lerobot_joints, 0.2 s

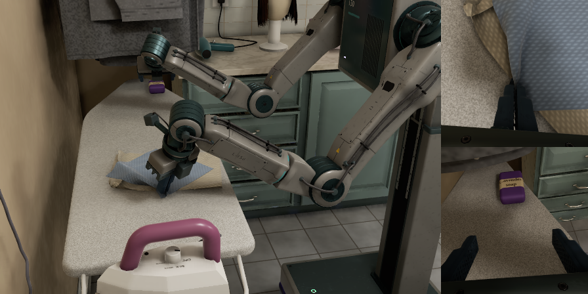R joints 44 -7 79 -63 -114 66, 675 -337 986, -4 -77 -64, -100 5 0, 88. L joints 39 6 85 26 -107 -46, 707 217 900, 25 -34 -91, -81 -59 0, 2. Torso joints 719. Camera 764 1209 1482, -17 -88 -44, -98 19 0
{"right_j1.pos": 44.3, "right_j2.pos": -7.2, "right_j3.pos": 79.0, "right_j4.pos": -62.9, "right_j5.pos": -113.9, "right_j6.pos": 65.7, "right_grip.pos": 80, "left_j1.pos": 38.5, "left_j2.pos": 5.8, "left_j3.pos": 84.6, "left_j4.pos": 26.4, "left_j5.pos": -106.9, "left_j6.pos": -45.6, "left_grip.pos": 1, "t1.pos": 718.7}

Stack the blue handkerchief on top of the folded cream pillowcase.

{"right_j1.pos": 42.7, "right_j2.pos": -6.2, "right_j3.pos": 79.0, "right_j4.pos": -63.1, "right_j5.pos": -111.6, "right_j6.pos": 66.2, "right_grip.pos": 80, "left_j1.pos": 38.6, "left_j2.pos": 5.8, "left_j3.pos": 84.6, "left_j4.pos": 26.4, "left_j5.pos": -107.0, "left_j6.pos": -45.5, "left_grip.pos": 34, "t1.pos": 718.7}
